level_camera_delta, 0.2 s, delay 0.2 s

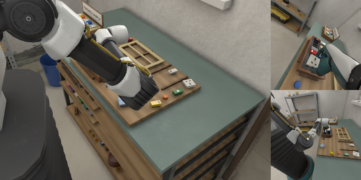R -132 627 885, -8 100 4, -51 -7 86, 25, tips 15 19 124, 15 73 125, 7 45 63, -10 42 56, -22 42 51. Base. Camera 743, 3 67 74, 100 -4 0

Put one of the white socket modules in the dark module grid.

R482501526501543501485t502521495i503480495m500499501r500500500l500500500 B500500500
